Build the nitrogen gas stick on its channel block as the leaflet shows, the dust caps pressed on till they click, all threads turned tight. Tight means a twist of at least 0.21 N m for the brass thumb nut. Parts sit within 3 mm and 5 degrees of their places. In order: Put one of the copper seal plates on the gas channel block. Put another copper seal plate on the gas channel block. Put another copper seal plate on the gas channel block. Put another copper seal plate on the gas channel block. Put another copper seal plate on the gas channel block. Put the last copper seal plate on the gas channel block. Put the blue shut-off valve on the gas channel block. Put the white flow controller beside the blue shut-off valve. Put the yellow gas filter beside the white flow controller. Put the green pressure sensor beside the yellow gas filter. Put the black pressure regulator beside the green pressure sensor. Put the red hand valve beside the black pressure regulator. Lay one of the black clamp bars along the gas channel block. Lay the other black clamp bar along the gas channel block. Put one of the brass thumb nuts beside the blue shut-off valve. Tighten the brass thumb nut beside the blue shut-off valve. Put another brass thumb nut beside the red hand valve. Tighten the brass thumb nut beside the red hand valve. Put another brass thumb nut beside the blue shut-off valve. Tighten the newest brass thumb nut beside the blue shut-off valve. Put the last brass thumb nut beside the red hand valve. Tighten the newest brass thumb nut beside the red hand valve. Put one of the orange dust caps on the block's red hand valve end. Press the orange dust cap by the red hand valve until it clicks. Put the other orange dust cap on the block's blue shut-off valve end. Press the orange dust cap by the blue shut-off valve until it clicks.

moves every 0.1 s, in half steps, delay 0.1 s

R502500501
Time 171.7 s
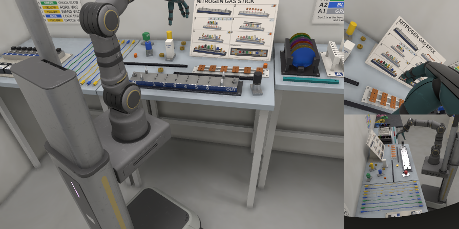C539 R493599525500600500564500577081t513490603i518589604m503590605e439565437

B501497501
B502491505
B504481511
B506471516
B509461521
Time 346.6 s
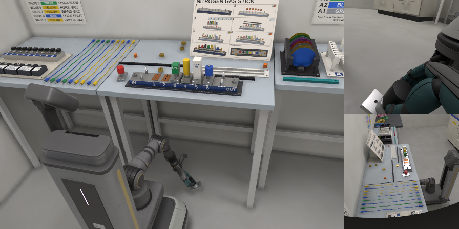C539 R495855515558581498498499400027t513518604i518558605m503557605e454753503

R520458463508560539500
R523456458509562533500
R525454452509564525500
R528452447506566516500
R529450442504570508500
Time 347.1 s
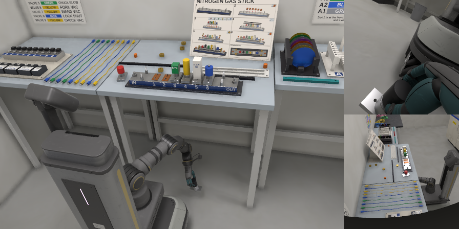C539 R499846506528594482452498412027t514518604i518558605m504557605e472746490

R529448438502572504500
R531446434502572501500t502520495i499486496
R530444429500570500500
R533444428500570500500
R532442423498570499500
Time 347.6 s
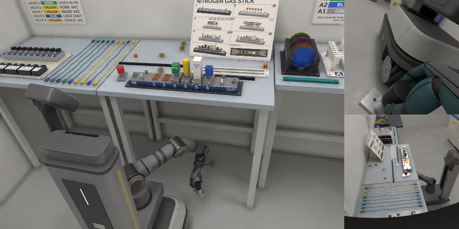C539 R504836492514595473415498447027t514518604i518558605m504557605e481738477

R531440420499572502500
R528436415499572502500
R527434412499572502500
R522432409500570500500
R519430407500570500500
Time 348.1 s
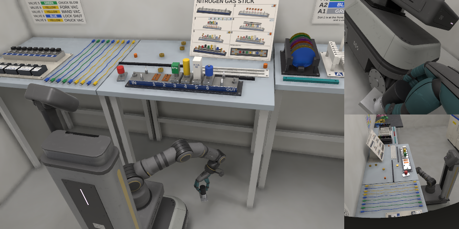C539 R509825477500595470400497491027t514518605i518558605m504557605e486731464

R514426403500570500500
R509424400499570502500
R503420398499570502500
R495418398500570500500t501520495
R488416399500568500500
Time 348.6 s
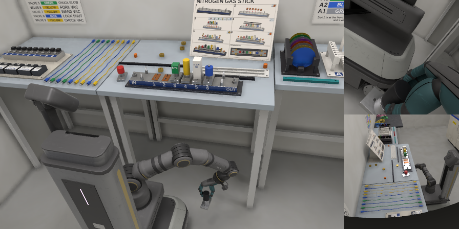C539 R512810457485595474409497540027t514518605i518558605m504557605e485719446

R481418399500564500500
R475422407499558502500
R472428416499552502500
R473440432499542502500
R478452450500532500500
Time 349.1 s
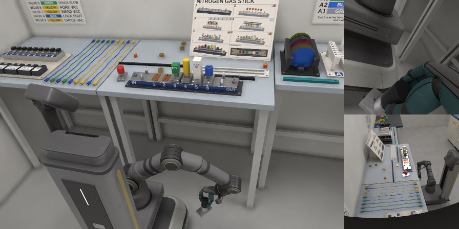C539 R508794437475595483436497576027t513518605i518558605m504557605e476706433

R486470471500518500500
hold
hold
hold
R500496500499500502500
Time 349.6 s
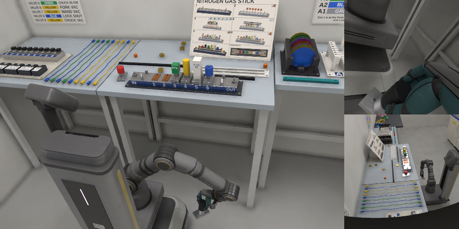C539 R505788430473595487447497585027t513518605i518558605m504557605e471701430

hold
hold
hold
R502496501
R502492501
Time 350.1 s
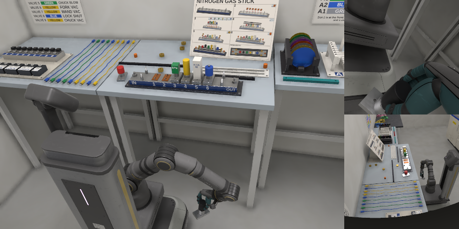C539 R505788430472595487447497585027t513518605i518558605m504557605e471702430

R502484501e498488496
R499474502e498476496
R500466500e499466497
R499458502e500460500
R502452501e500454500
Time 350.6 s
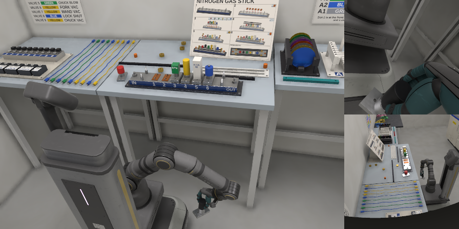C539 R505785430472595487447497585027t513518605i518558605m504557605e471697429

R502442501e497446501
R500436500e497442501
R500430500e494440501
R499436502e496442502
R499438502e497444501
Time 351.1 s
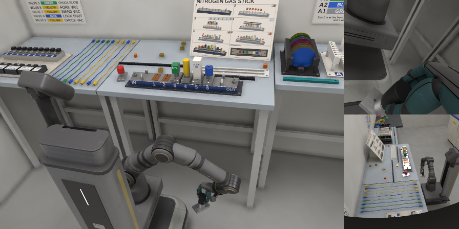C539 R505774430472595486447497585027t513518605i518558605m504557605e470688429

R499444502e500446500
R500444500e500446500
R502444501e500446500
R502442501e500446500
R501442503e500446500
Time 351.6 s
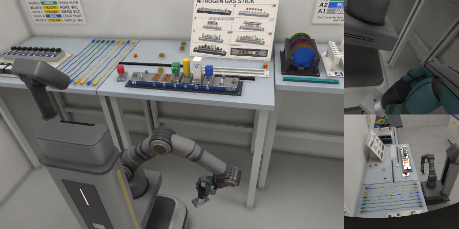C539 R505761430472595487447497585027t513518605i518558605m504557605e470674429

R499442502e499444502
R499444502t502520494m500496499e500444500
R500442500e500444500
R500442500e500444500
R500440500e499444502
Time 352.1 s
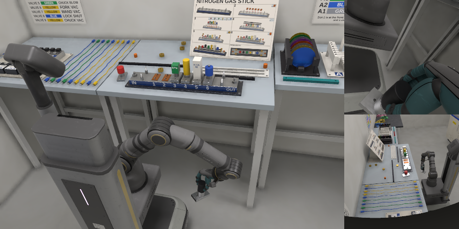C539 R505750430472595487447497585027t513518604i518558605m503557605e470663429

R499440502e499444502
R501442503e500446500
R501444503e500446500
R502446501e500446500
R500442500e500444500
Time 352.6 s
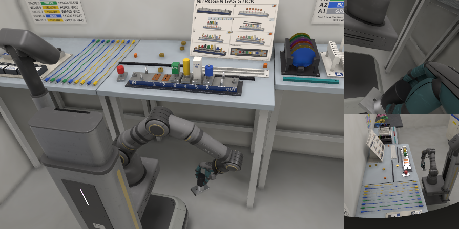C539 R505739430472595487447497585027t513518604i518559605m503557605e470654429

R500442500e500444500
R499438502e497442501
R499442502e499444502
R501444503e500446500
R502442501e500446500
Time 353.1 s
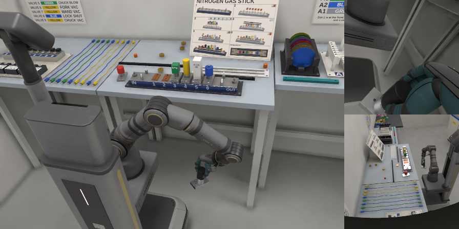C539 R505728430472595487447497585027t513518604i518559605m503557605e470642429

R502444501e500446500
R500442500e500444500
R499440502e499442502
R499438502e497442501
R499440502e497444501
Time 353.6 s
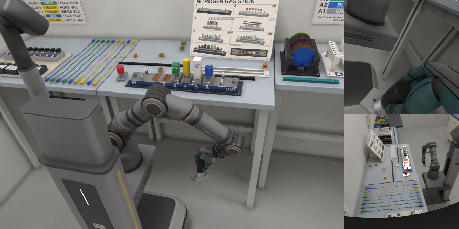C539 R505717430472595487447497585027t513518604i518559605m503557605e470631429

R499444502e500446500
R502444501e500446500
R502444501e500446500
R502444501e500446500
R499442502e499444502
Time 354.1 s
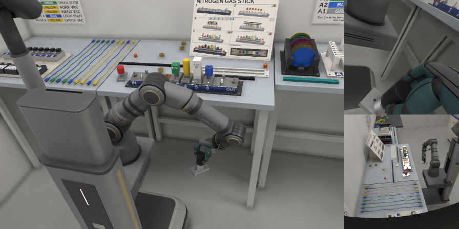C539 R505705430472595487447497585027t513518604i518559605m503557605e470620429

R499442502e499444502
R499442502e499444502
R501446503e500446500
R501452503e504448498
R501460503e504456498
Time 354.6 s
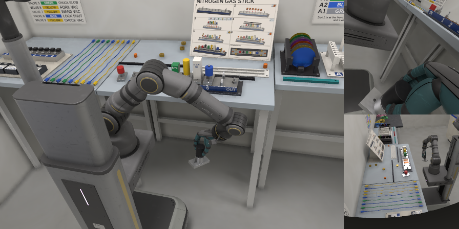C539 R505694430472595487447497585027t513518604i518559605m503557605e470609429

R500468500e503466499
R500478500e500480500
Re500490500
hold
hold
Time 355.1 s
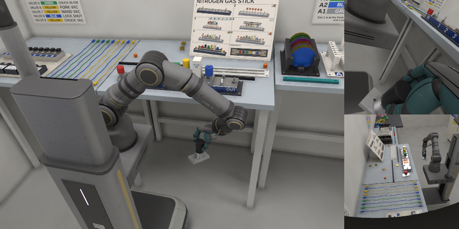C539 R505689430472595487447497585027t513518604i518559605m503557605e471602429

hold
R502478511
R504458519
R505432532501500498500
R503412543
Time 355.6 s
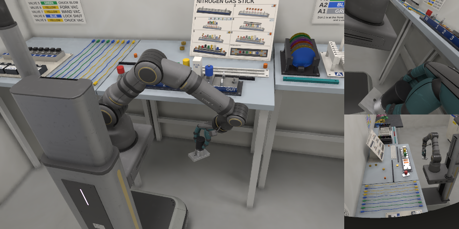C539 R505684432472595487447497585027t513518604i518559605m503557605e469600430

R497396555502500497500
R489386567502498497500
R480382573503498495500
R472384578506498494500
R464388579506498494500
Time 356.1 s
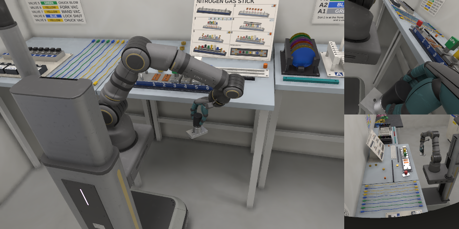C539 R504664444475596488447497584027t513518604i518559605m503557605e461592435

R457394582506498494500
R452398586506498494500
R449402588506498494500
R445408591506496494500
R441412593506496494500
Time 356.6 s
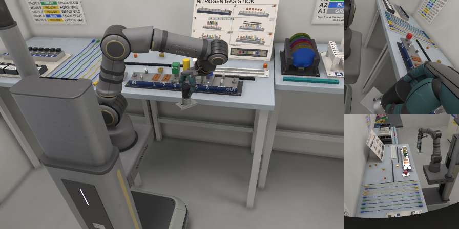C539 R495643461480598492445496584027t513518604i518559605m503557605e446584442

R439418596504496493500
R438422598503496495500
R435428601504496498500
R434434603504496498500
R432442606503496499500
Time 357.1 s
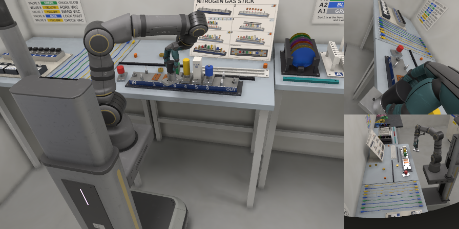C539 R482627481485599494442496582027t513518604i518559605m503557605e432581446

R430448609501494498500
R430456612502494501500
R429464614502494501500
R430474617502494501500
R431484618
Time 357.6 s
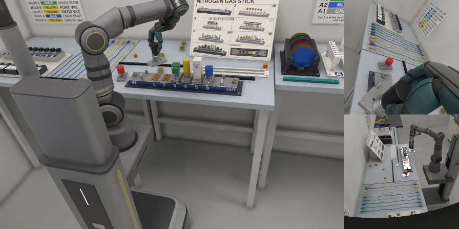C539 R467618504485599494439496579027t513518604i518559605m503557605e426581448

R435496620500494500500
R438508622502494501500
R443522623502494501500
R446536620502494501500
R453552618502494501500e573518539
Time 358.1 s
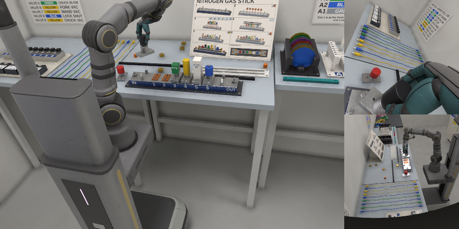C539 R453619529485599493436496576027t513518604i518559605m503557605e432582451

R459566612502494501500e576524548
R467582603503494499500e573532553
R475592592
R485600574501496498500
R492596555
